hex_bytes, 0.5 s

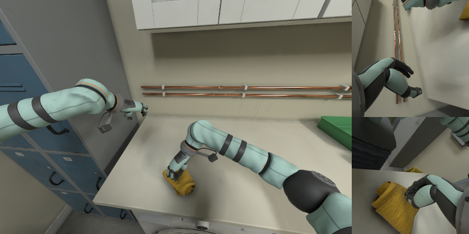R -11 439 254, -2 100 -1, -89 -2 -45, 0, tips 13 41 100, 18 47 103, 3 47 102. L -173 256 414, -21 81 54, -88 8 -46, 39, tips 12 -13 105, 18 -65 105, 3 -65 106. Base. Head 15 24. Camera 481, -2 54 84, 100 4 0

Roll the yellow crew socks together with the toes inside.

80080380AC5C805806C837E96D485E8028C18397FF86682180080080080080080083B800800800800800800800800800800800800800800
